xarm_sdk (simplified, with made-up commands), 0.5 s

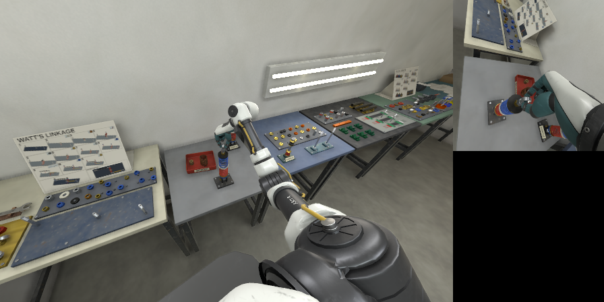R 558 -337 306, -1 0 -100, 73 68 0, 2, tips 14 34 124, 16 58 126, 6 44 74, -10 40 66, -21 39 60. Base. Head -32 43. Camera 63 -49 806, 62 -39 -68, -53 -85 0
arm.set_servo_cartesian([557.6, -337.3, 306.5, -179.8, -0.3, 133.0])
arm.set_gripper_position(19)
arm.move_thumb(14.5, 33.6, 124.4)
arm.move_index(15.7, 57.8, 126.4)
arm.move_middle(6.2, 43.8, 73.9)
arm.move_ring(-10.0, 40.3, 65.8)
arm.move_little(-21.4, 38.9, 59.6)
base.move(0.0, 0.0, 0.0)
head.move(-32.1, 42.9)

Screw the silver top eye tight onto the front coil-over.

arm.set_servo_cartesian([558.7, -337.5, 305.2, -179.6, 0.0, 72.0])
arm.set_gripper_position(3)
arm.move_thumb(16.4, 43.6, 121.1)
arm.move_index(18.7, 41.2, 121.3)
arm.move_middle(6.2, 43.9, 69.7)
arm.move_ring(-10.0, 40.3, 62.0)
arm.move_little(-20.4, 39.7, 55.8)
base.move(0.1, 0.0, 0.0)
head.move(-32.0, 42.9)
